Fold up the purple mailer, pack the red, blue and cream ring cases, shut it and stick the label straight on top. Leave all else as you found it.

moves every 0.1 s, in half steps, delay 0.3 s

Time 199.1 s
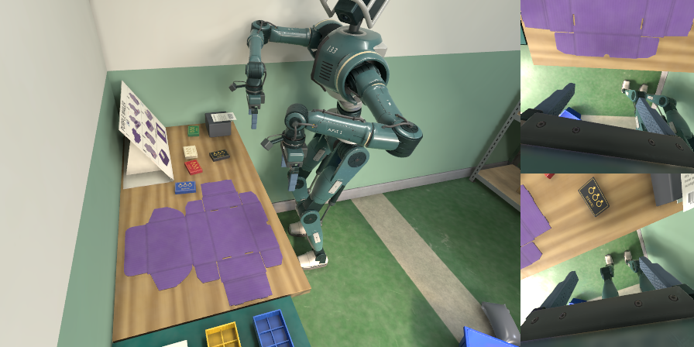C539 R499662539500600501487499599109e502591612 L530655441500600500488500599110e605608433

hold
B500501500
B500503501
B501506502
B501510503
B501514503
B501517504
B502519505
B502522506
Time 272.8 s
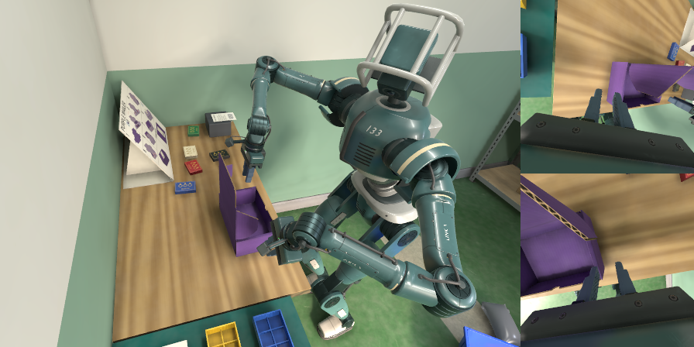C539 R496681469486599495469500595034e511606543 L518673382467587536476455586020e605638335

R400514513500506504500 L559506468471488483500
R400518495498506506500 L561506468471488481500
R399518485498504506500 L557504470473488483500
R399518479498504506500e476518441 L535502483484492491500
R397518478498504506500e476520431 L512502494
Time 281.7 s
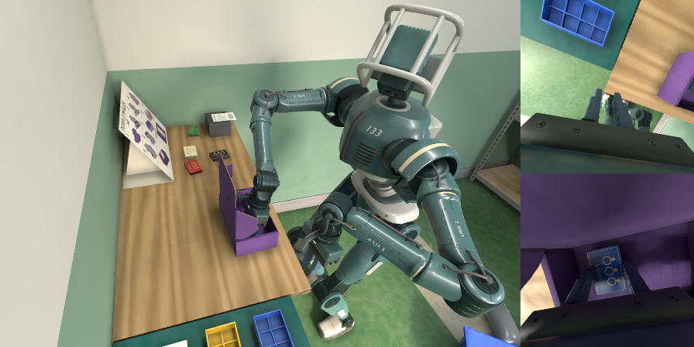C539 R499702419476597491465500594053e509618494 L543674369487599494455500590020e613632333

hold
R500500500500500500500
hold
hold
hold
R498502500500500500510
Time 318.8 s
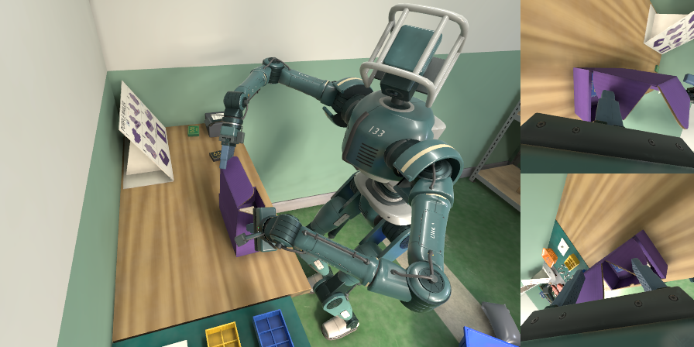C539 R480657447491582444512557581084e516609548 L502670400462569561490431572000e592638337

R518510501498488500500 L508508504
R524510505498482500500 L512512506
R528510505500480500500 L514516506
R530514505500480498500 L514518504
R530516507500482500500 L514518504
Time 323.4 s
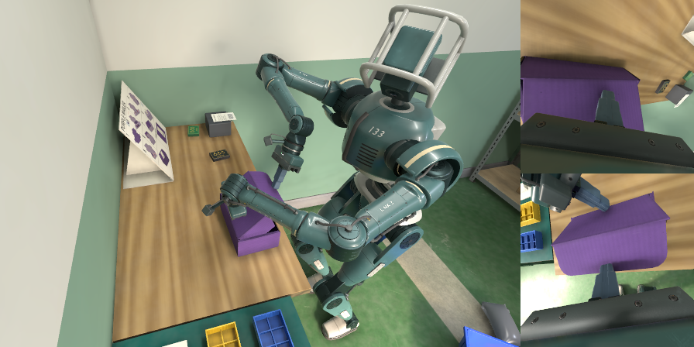C539 R522669440468589468459517589000e512599525 L488680428494586551464451579000e557635364

R480528493496500510500
R476526493496500512500
R474522491496500512500 L502502500
R474518491496500512500 L502504500
R482514495 L504506500
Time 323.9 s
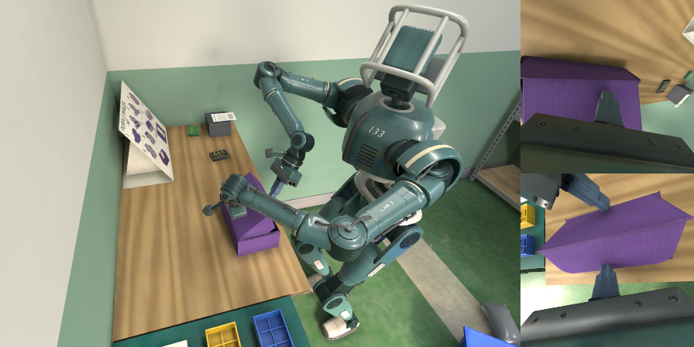C539 R518679437460585467458515589000e510604519 L488680428494586551464451579000e557635364

R494514498 L504506500
R500514500 L506510502
R504512500 L506512502
R508508502 L508512502
R510506504 L506514502
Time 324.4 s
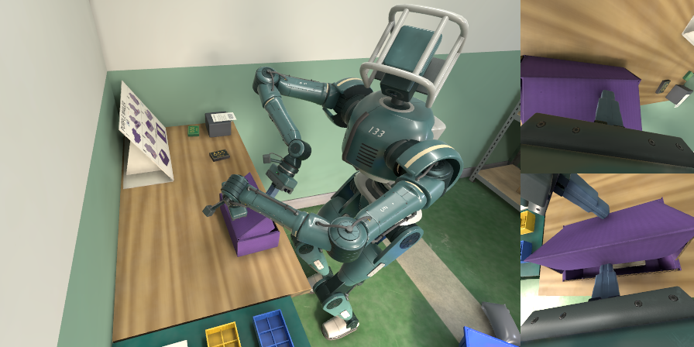C539 R514683436453581465456514589000e510608517 L488681428493586551464450579000e557636364

R508502504 L506514502498500502500
R510498504 L506516502498500506500
R524486509 L506518502496502510500
R539480515 L506518502492502514500
R530486511 L504518502493500516500
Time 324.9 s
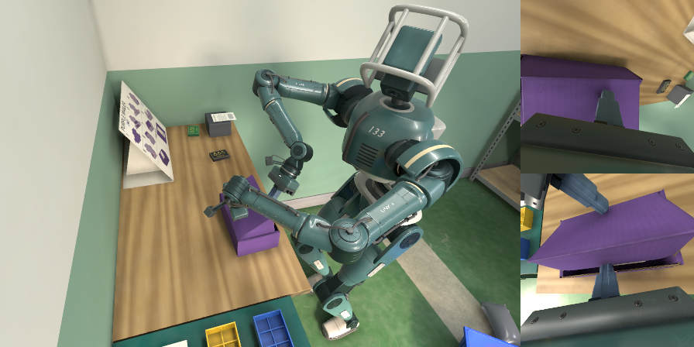C539 R516685437453581464456514589000e509610517 L489682428492586551464450579000e558636363

L504520500492500514500
L502518500494500510500
L502518500496500506500
L500516500
L500514500
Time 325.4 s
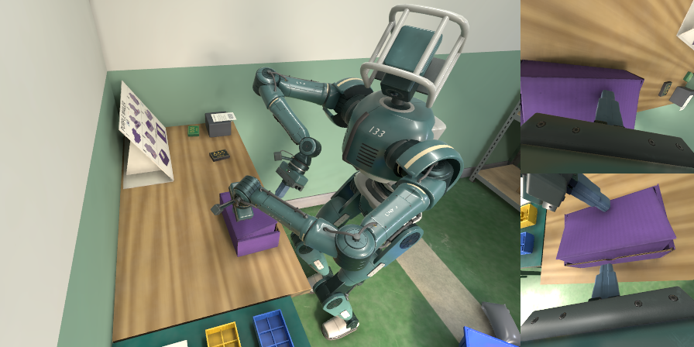C539 R522682439453581464456514589000e510608516 L490684428481586547471450581000e561637359

hold
hold
R486500547502510492530 L502488494496504500500
R471500591504520486500 L504470488492508500500
R468500609505522484500e518486615 L505462478486514502500
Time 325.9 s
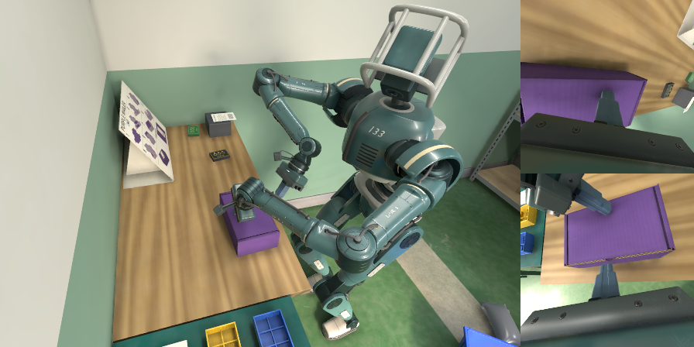C539 R522682439453581464456514589000e510608516 L490686428478586546473450582000e562638359

R470500607505522482500e530486613 L511466468480522503500
R470500607505522482500e540490617 L513472460476526503500
R470500609507522482500 L511472460474526503500
R470500607507522482500 L511472460474526503500
R470500605505522484500 L511476464478522501500e500462496
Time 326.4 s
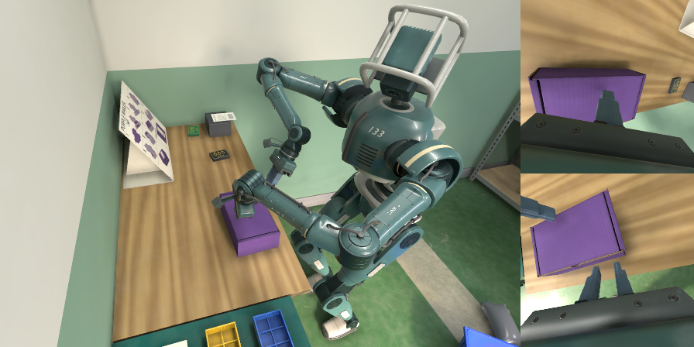C539 R516682460458587474473515595028e513606540 L492679424482590539482458589000e562633358

R470500607504522486500 L507486478486514500500e500478498
R472502609502522488500 L502494492e502494498
R476502607498522494500
R480504607492524502500
R484504609486524512500
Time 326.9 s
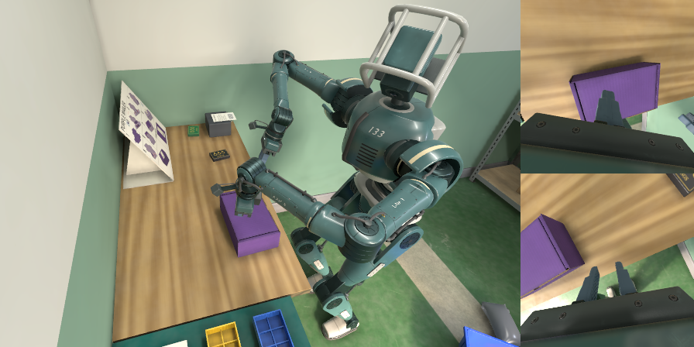C539 R508682490469594486495513599029e530608569 L495673414486596523503477597000e561624357

R488506608483524519500
R490504606481522521500
R490504606479522521500
R490504606479524521500
R490506608479524523500
